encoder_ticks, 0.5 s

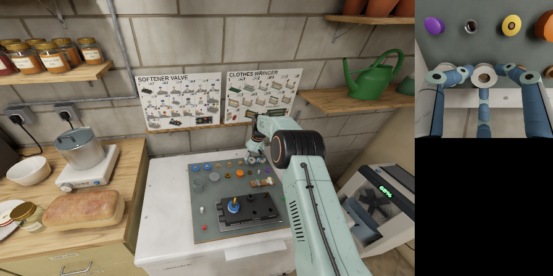R joints 12 57 54 2 62 -73, 643 -141 38, 1 0 -100, 50 87 0, 36, tips 0 -26 146, 23 13 147, -23 13 147. Torso joints 291. Base. Camera 56 197 704, 77 -12 -63, -15 -99 0
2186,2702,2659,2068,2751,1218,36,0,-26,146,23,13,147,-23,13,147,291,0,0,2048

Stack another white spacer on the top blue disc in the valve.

2168,2558,2844,2066,2709,1236,22,0,-21,145,17,10,145,-17,10,145,291,0,0,2048
